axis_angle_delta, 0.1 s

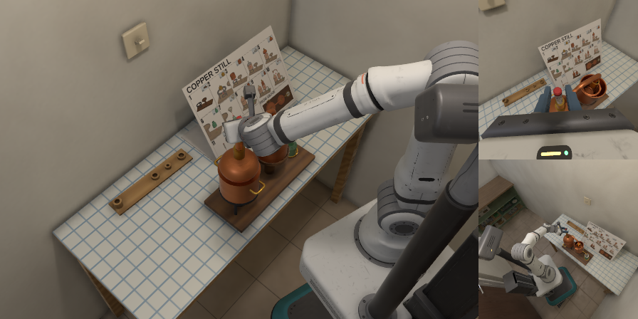R 446 215 379, 74 -18 -65, -23 -97 0, 28. Base. Camera -214 616 1258, 51 -31 -80, -52 -85 0

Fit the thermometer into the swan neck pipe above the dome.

position: -0.4 0.0 1.0
base: 0.0 0.0 0.0
